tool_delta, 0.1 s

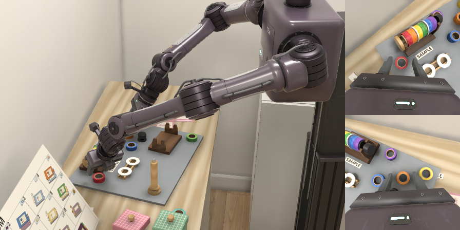R -159 1115 1822, -53 84 -11, -20 0 98, 55. L -236 1115 1552, -29 84 46, 84 0 54, 55. Base. Camera 1171, 0 50 86, 100 -1 0

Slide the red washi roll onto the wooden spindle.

R500500500500500500500 L497500504 B500500500
